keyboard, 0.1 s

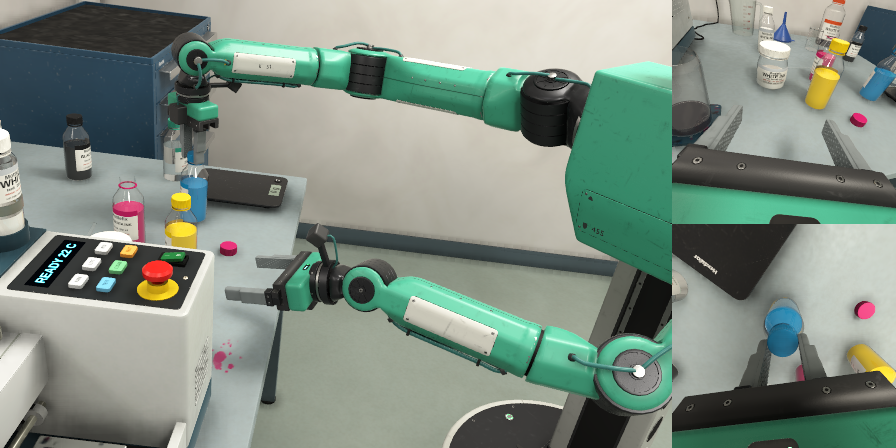R -243 499 1200, 0 100 1, 72 1 -69, 33. L -79 557 849, -91 25 33, 34 -1 94, 96. Camera 650, 5 46 89, 99 -11 0

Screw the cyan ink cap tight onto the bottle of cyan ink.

R> x33
